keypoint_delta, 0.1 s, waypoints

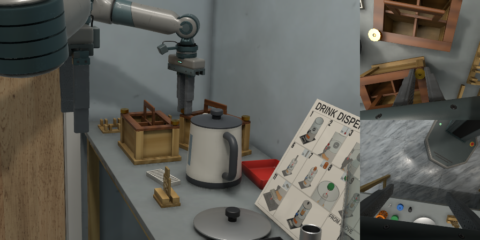R -182 288 1034, 0 100 0, -34 0 94, 128. L 30 472 1805, 0 100 0, -61 0 79, 23. Base. Camera 597, 1 27 96, 100 -3 0

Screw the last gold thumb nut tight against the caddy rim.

R500500500 L501500500532500485467500515 B500500500
